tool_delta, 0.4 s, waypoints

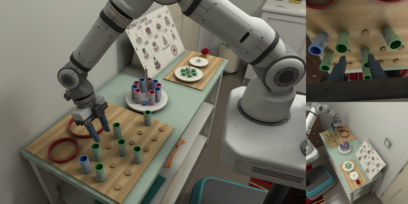R -174 586 572, 28 95 -15, 48 0 88, 44. Base. Camera 1447, 0 62 79, 100 0 0

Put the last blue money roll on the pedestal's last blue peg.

R508408501485490460500 B500500500
